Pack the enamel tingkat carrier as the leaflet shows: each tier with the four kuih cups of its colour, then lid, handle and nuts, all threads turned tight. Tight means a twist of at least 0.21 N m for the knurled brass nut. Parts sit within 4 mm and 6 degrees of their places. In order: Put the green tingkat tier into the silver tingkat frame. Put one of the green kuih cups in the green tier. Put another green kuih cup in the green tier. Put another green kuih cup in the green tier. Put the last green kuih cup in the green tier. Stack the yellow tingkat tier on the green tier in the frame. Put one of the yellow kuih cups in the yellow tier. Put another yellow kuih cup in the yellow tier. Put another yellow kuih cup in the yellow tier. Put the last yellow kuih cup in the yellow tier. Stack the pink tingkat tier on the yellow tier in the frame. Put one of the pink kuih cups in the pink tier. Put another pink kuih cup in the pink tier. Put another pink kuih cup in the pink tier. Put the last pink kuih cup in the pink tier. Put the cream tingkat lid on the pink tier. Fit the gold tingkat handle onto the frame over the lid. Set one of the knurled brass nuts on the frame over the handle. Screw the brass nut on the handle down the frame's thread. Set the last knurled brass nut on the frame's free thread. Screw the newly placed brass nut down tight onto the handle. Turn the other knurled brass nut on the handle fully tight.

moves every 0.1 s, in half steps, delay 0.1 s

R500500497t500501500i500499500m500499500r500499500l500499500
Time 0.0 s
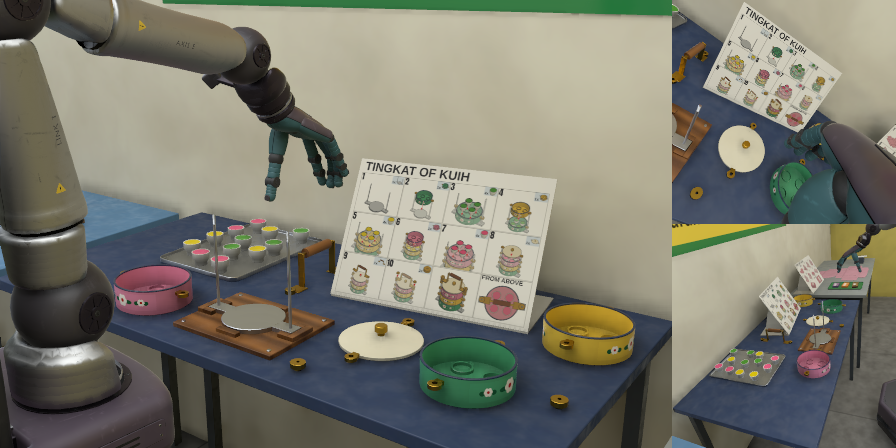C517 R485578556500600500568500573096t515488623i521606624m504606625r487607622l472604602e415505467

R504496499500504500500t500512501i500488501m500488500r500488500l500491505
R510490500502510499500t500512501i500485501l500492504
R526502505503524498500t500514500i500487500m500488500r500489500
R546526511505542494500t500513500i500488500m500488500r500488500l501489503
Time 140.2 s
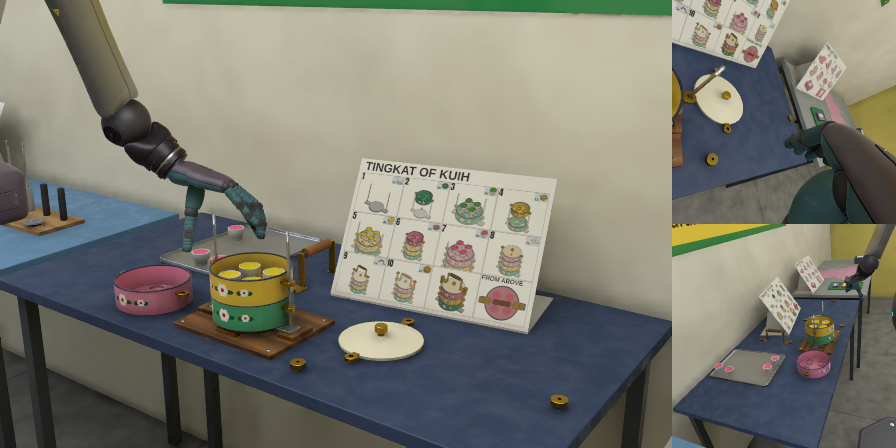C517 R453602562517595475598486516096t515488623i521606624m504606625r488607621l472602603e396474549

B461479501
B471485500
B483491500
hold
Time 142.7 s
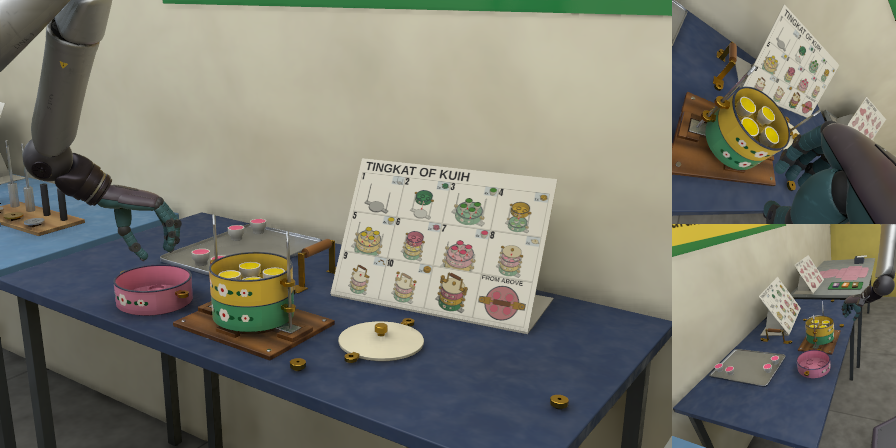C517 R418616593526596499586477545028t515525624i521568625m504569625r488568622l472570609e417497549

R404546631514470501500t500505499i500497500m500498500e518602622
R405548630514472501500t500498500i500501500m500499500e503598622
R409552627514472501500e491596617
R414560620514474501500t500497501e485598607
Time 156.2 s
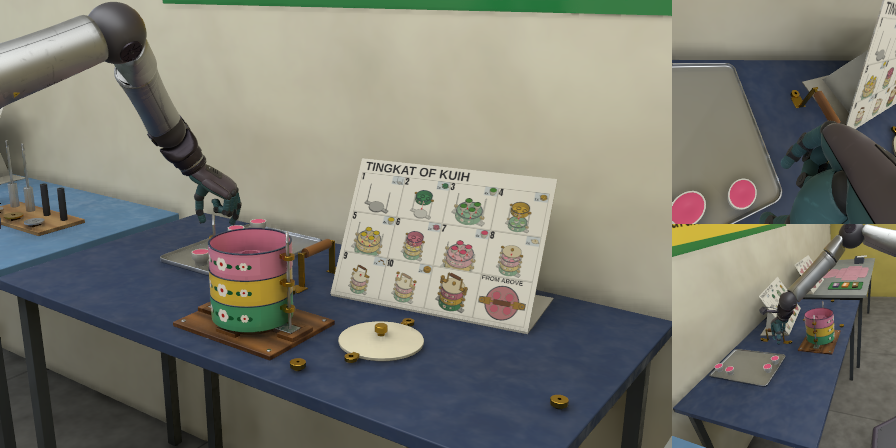C517 R434632683487597518599512510032t515514624i515579625m506543574r490540566l478539559e409526597

R499586514
R500558504
R502532499
hold
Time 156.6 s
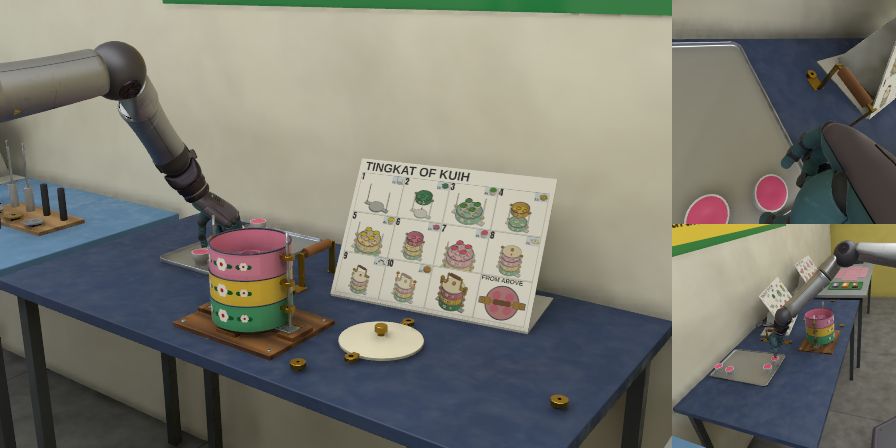C517 R433647688485597519599514505032t515514624i515579625m506543574r490540566l478539559e406540603

hold
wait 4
R500498496
hold
hold
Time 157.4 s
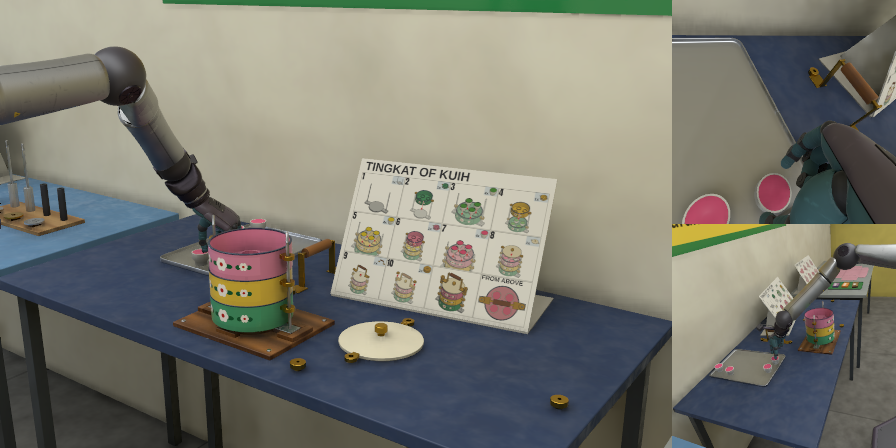C517 R434649688485597520599514505032t515514624i515579625m506543574r490540566l478539559e406542603

hold
R501510497
R501524497
R501536497
R501536497
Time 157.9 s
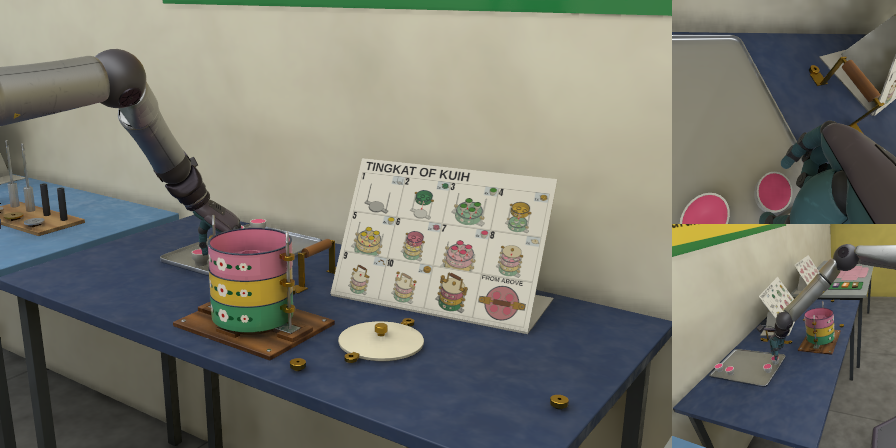C517 R434651688485597520599514505032t515514624i515579625m506543574r490540566l478539559e406543603

R501526497502500499500
hold
hold
hold
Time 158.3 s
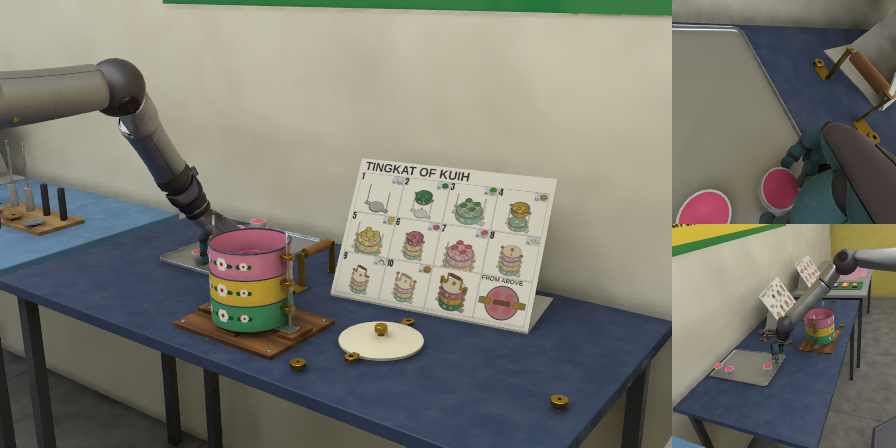C517 R434656688486597520599514505032t515514624i515579625m506543574r490540566l478539559e405547604

hold
Rt500505500i500495500
hold
Rt500505500i500495500
Rt500504500i500496500
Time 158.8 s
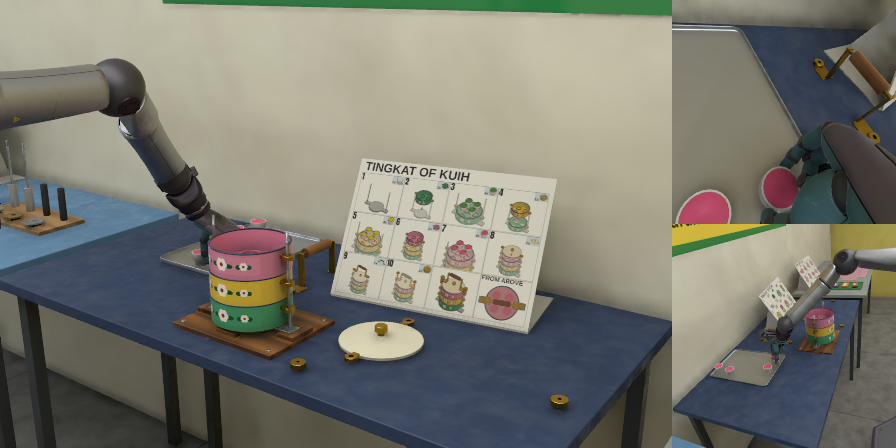C517 R434656688486597520599514505025t515519624i515574625m506543574r490540566l478539559e405547604

Rt500499500i500495500
Rt500502500i500497500
Rt500507499i500494499m500500498r500500498l501500499
Rt501513498i501491498m500500497r500500497l501500497
R499490498m500500497r500500497
R499476498t501513498i501488498m500500497r500500497l500500498
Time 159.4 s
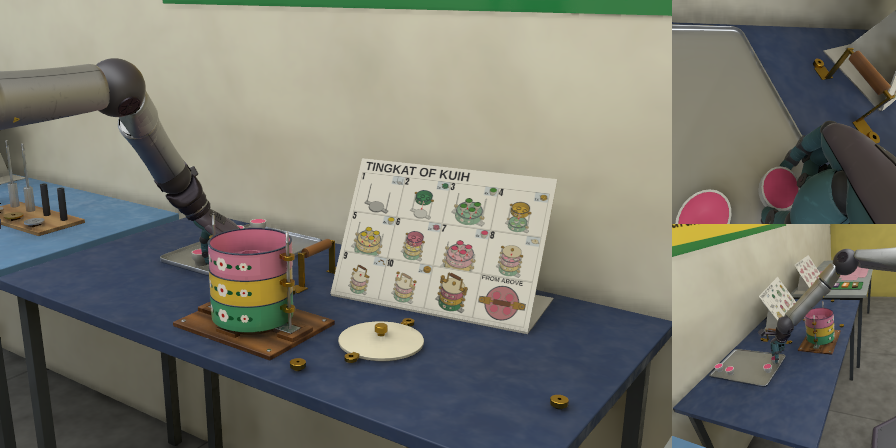C517 R434656688486597520599514505023t515520624i515572625m506543572r490540563l479540557e405547604

R501450495m500500497r500500497l500500498
R504420491m500500497r500500497l500501498
R510396473t500511498m500500497r500500497l501501498
R520380448
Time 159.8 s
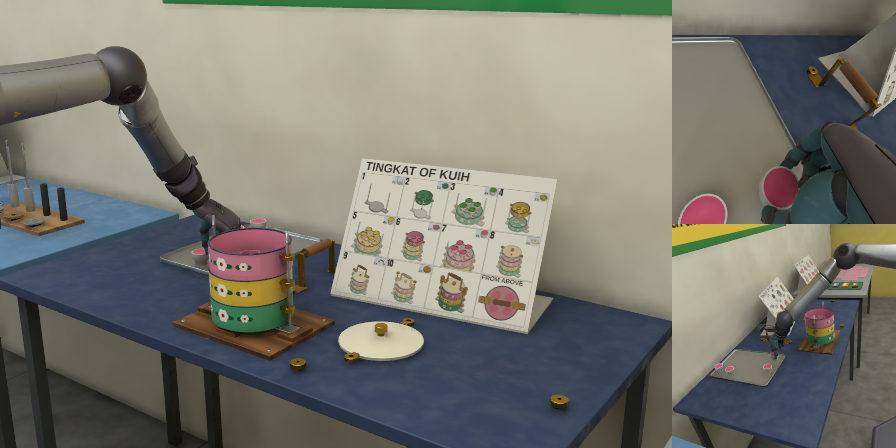C517 R434647687486597521599513505022t515521624i515573626m506543568r491540560l479540554e406542603

R531380416m500500497r500501498l500501498
R542388391
R546400374
R550408367m500501498r499501499l500501498
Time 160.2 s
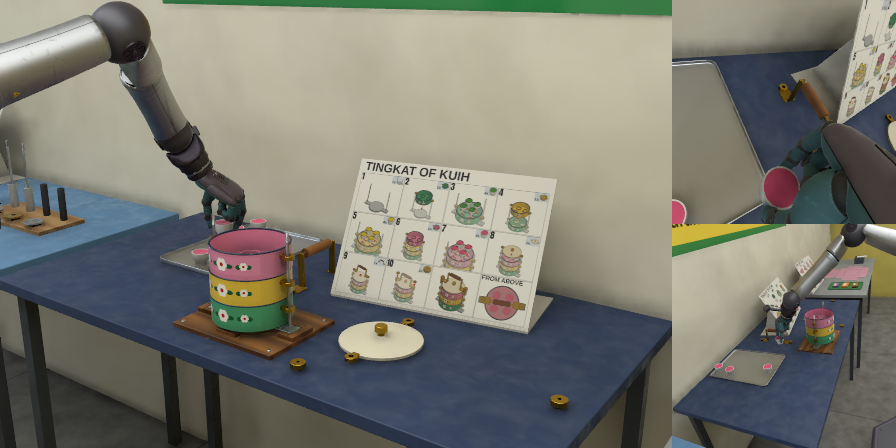C517 R439629674486597521599513505022t515521624i515572626m506543564r491541558l479541552e412523592

R549412365
R551412364
R549412365m500501500r500501499
R551414364
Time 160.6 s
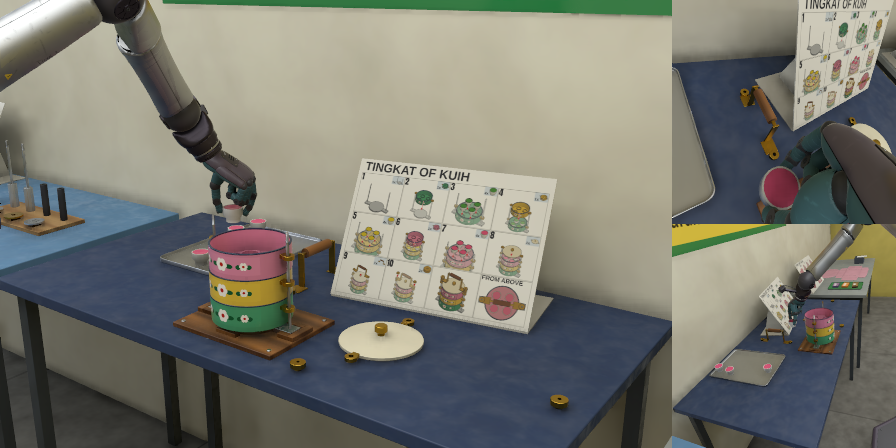C517 R448614653486597521599513505023t515521624i515572626m506544563r490542557l478542551e415506574

R548436371
R545474377
R537522398
R524562432
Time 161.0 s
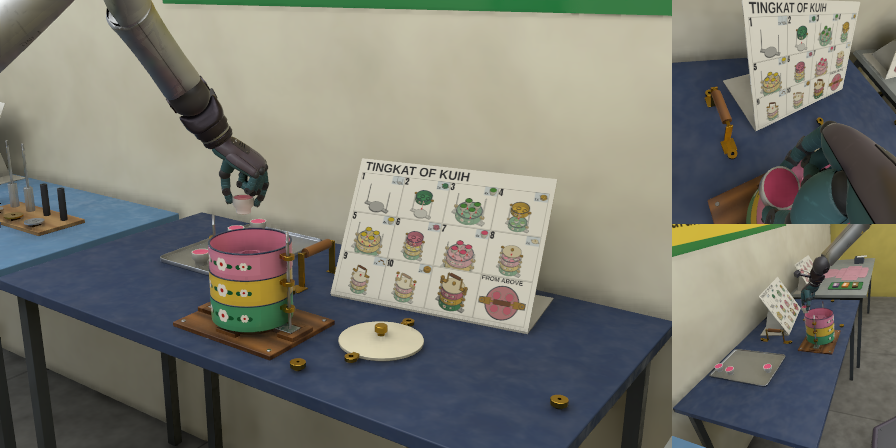C517 R455605632486597521599513505023t515521624i515572626m506545563r490542556l478542550e414494556

R512580465
R503574486e528546511
R500552496
R498526497
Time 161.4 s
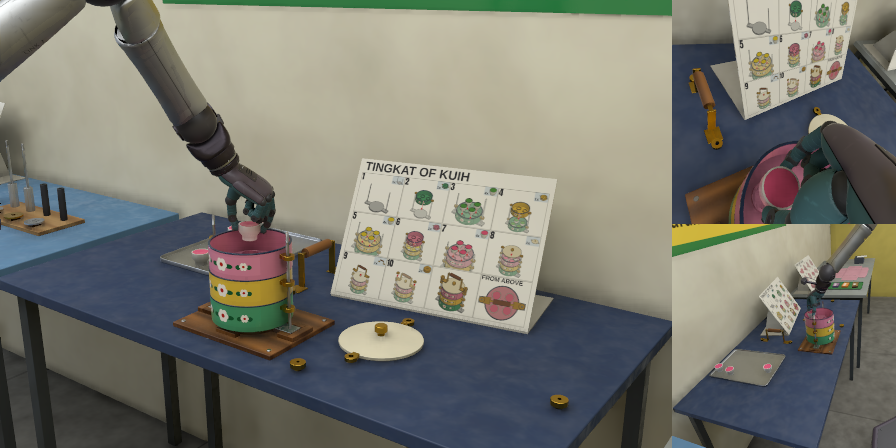C517 R458617626485597520599514505023t515521624i515572626m506545563r490542556l478542550e417499554

hold
hold
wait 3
R497498499
hold
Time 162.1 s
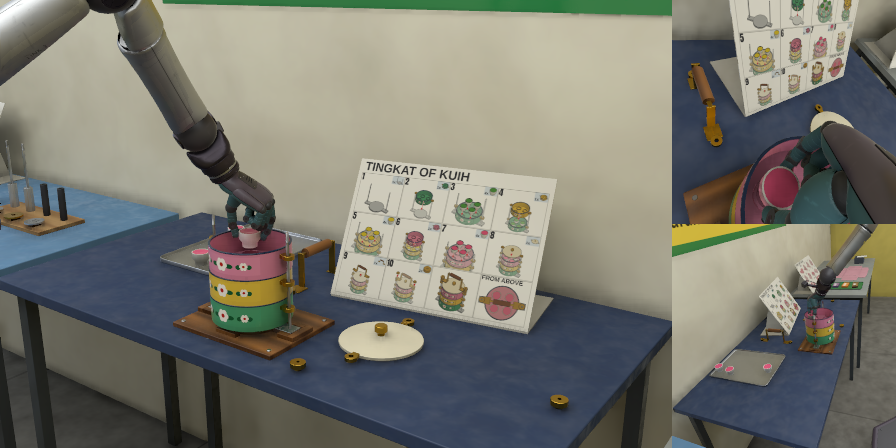C517 R458620626486597520599514505023t515521624i515572626m506545563r490542556l478542550e418501554

hold
R497510499
R497520499
R497528499
R497528499
R497520499
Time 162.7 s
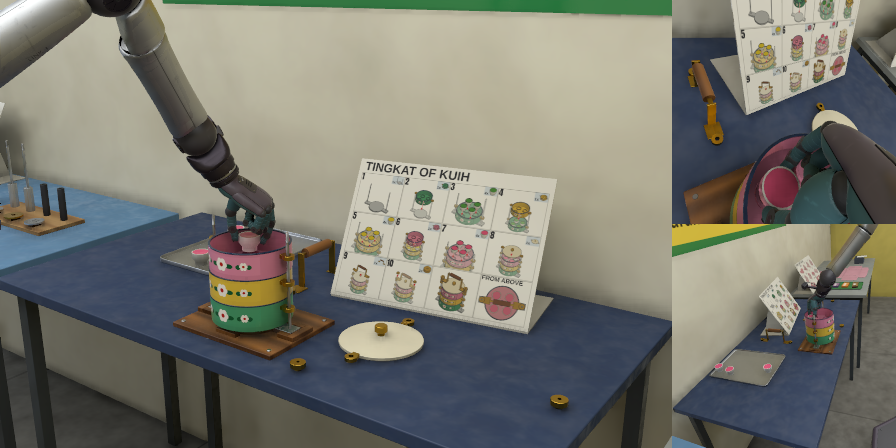C517 R458622626486597520599514505023t515521624i515572626m506545563r490542556l478542550e419503555

hold
hold
hold
hold
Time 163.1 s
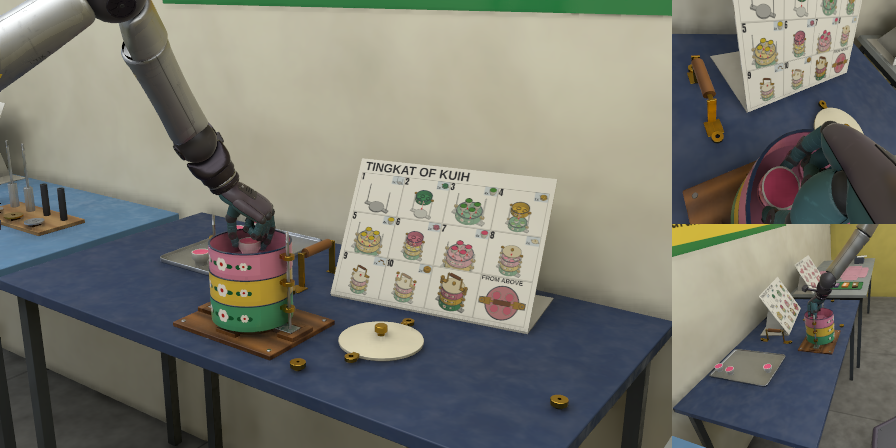C517 R458625626486597520599514505023t515521624i515572626m506545563r490542556l478542550e420505556

Rt500509498i501491498
R497496499t500503500i500497500
R497484499t500499500i500501500
R497464499t500497500i500503500
R499434498t500495500i500505500
R499412498t500494500i500506500m500499505r500500503l500498504
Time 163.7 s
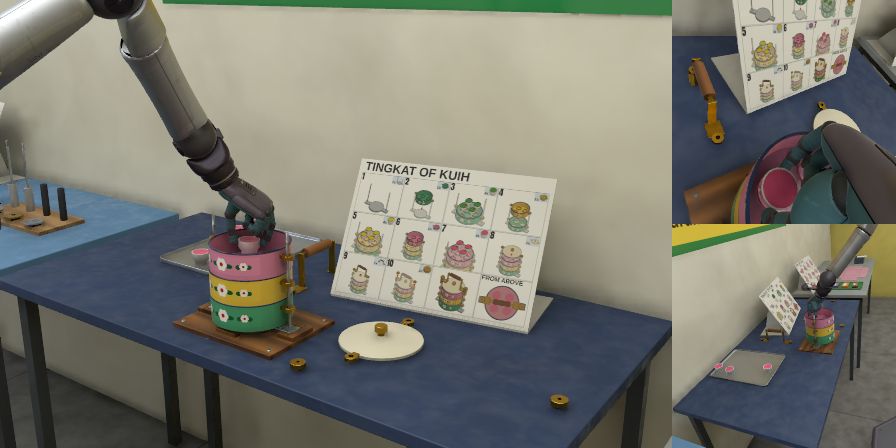C517 R458622626486597520599514505027t515518624i515575626m506545563r490542556l478542550e419503556

R499414498t500497500i500504500m500500506r500499504l501497504
R499430498i500501500m500500506r500500505l500499504
R497456499m500500506r500499504l500500502
Rm500499505r500500503l500500502
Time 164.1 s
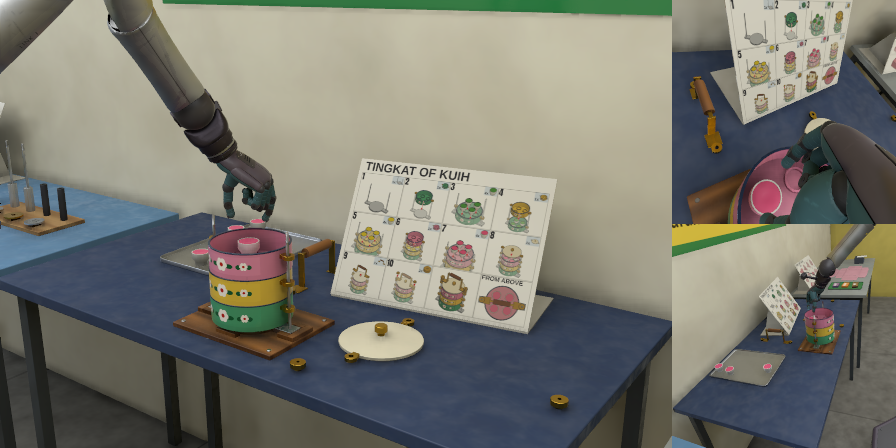C517 R458609626486597520599513505033t515514624i515580626m506544570r490542561l478540555e414495552

hold
Rr500500502l500500502
hold
Rr500500502l500500502
Rr500499501 B503502500
Rr500499501 B511506500
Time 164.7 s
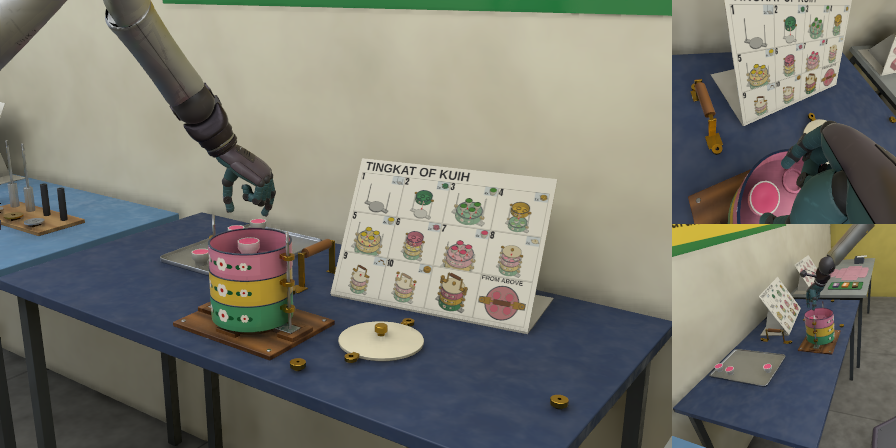C517 R457607626486597520599514505032t515514624i515579626m506544574r490541565l478540558e413493552

Rr500499501 B523512499
Rl501499501 B534519499
B544524499
B551528500
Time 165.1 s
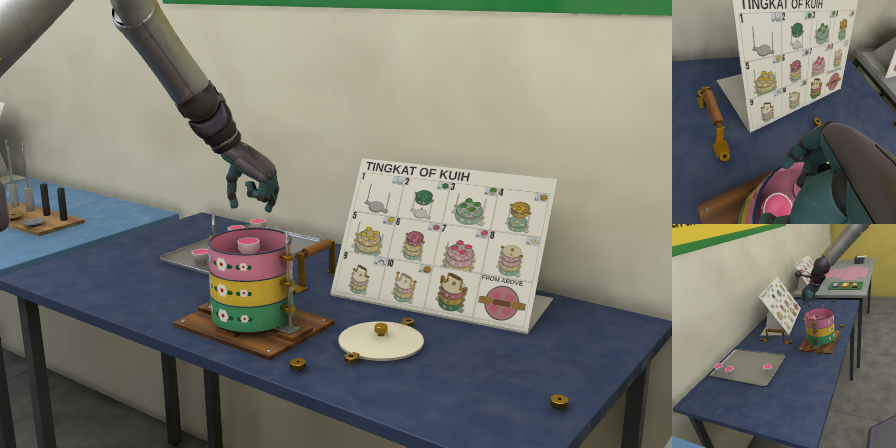C517 R459607634486597521599514505032t515514624i515579626m506544574r490540566l478539559e415493561

B556531499
B557532499
B556531499
R498498497 B552528499
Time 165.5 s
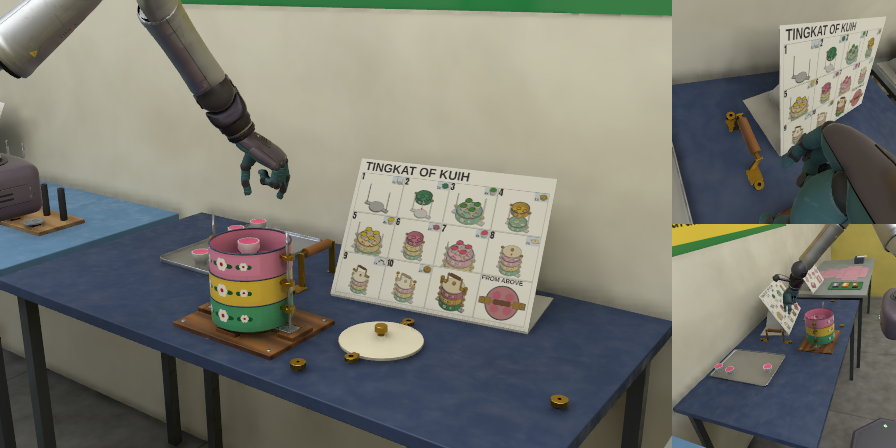C517 R463607660486597520599514505032t515514624i515579626m506544574r490540566l479539560e419493586

B545524499
B536519499
B525514500
B513508500
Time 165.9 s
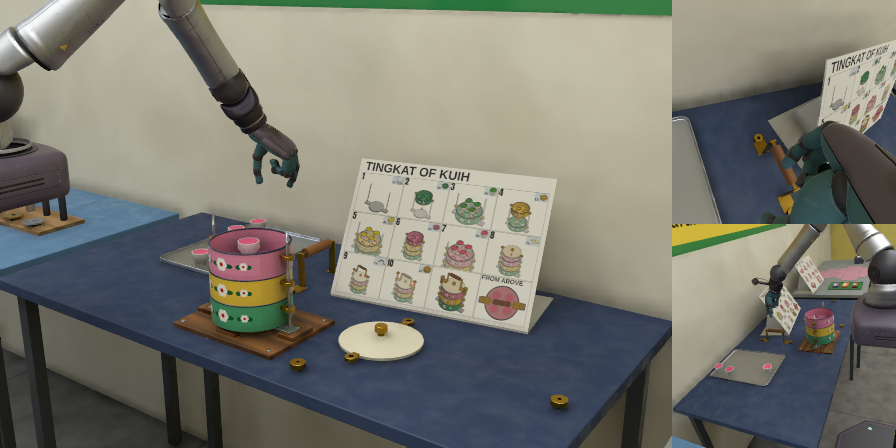C517 R467607682486597520599514504032t515514624i515579626m506544574r490540566l479539560e422493607

hold
hold
hold
hold
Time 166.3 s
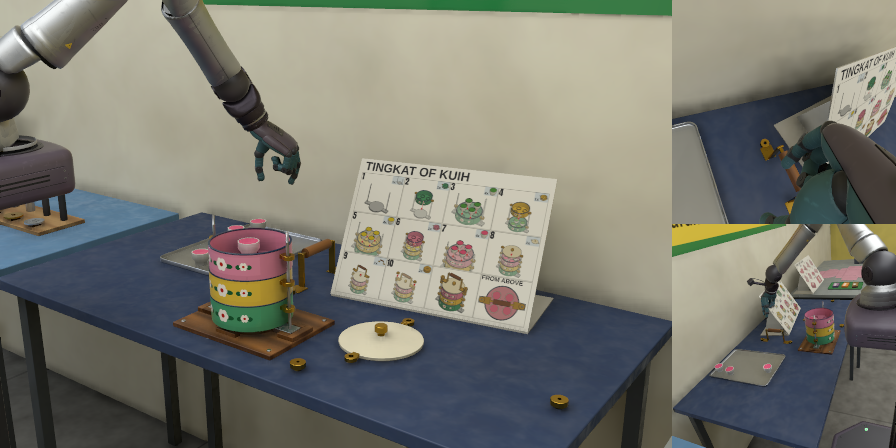C517 R467607685486597520599513504032t515514624i515579626m506544574r490540566l479539560e422493611

hold
hold
hold
R497498499
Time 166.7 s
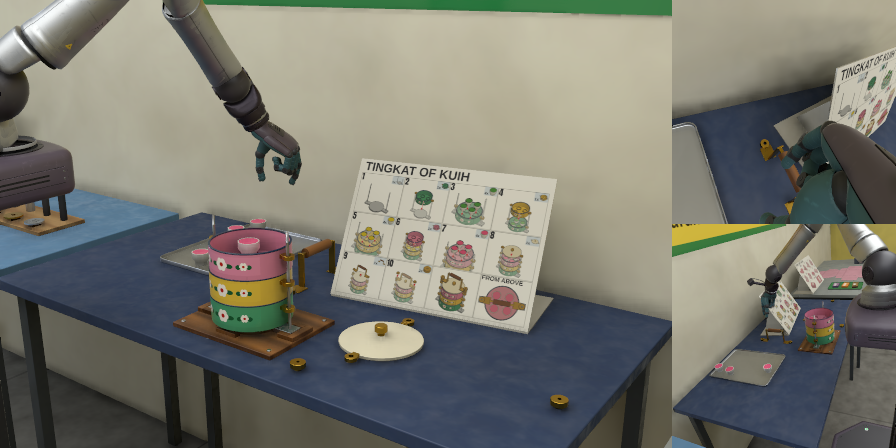C517 R467607685486597520599514504032t515514624i515579626m506544574r490540566l479539560e423493611

R491492501497494499500
R483488506494486499500
R461502512489468497500
R438524521484452493500
R416548531478434490500
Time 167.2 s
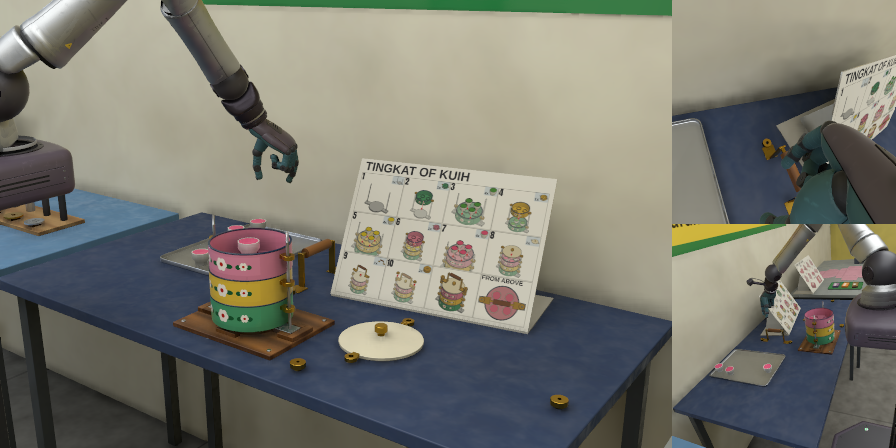C517 R465606686485597517599513511032t515514624i515579626m506544574r490540566l479539560e422492611

R401562537476422487500
R392568538473414483500
R388570538476412480500e508532559
R385570538478412476500e510540559
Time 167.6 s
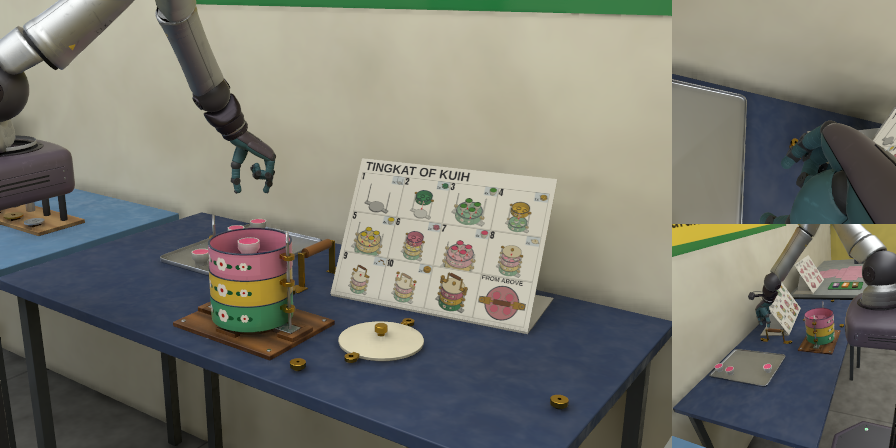C517 R451616691488599498587511547032t515514624i515579626m506544574r490540566l479539560e423495619

R384572536482412474500e514550557
R385574535485412472500e518562557
R389580533488416472500e523576556
R408594526493430476500
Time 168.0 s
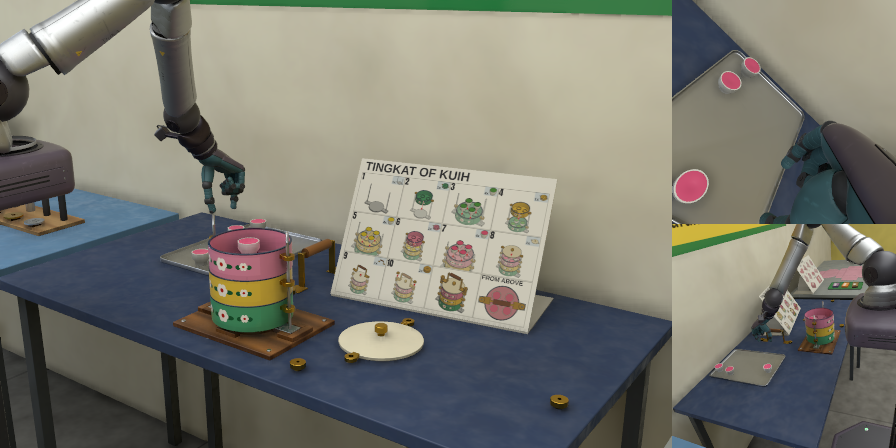C517 R433627697507599485556509583032t515514624i515579626m506544574r490540566l479539560e424502628

R429604518496448482500
R459594509500468488500
R477574505
R491542501
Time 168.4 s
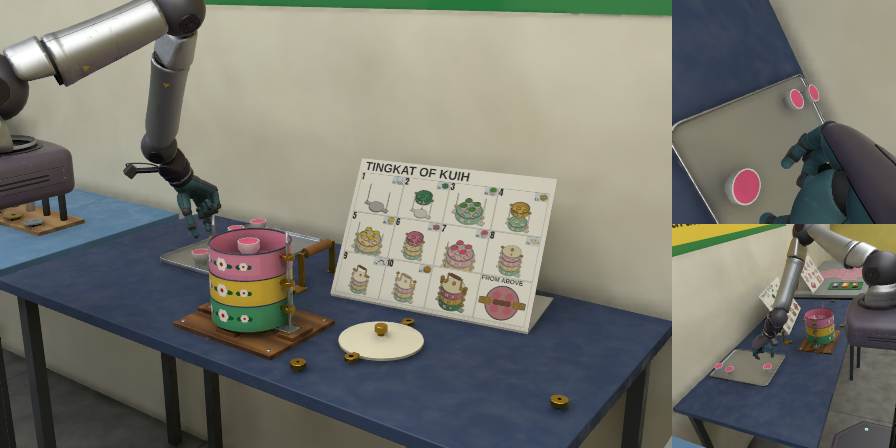C517 R421643701524596486526508596032t515514624i515579626m506544574r490540566l479539560e429518636

R497520499
hold
hold
hold
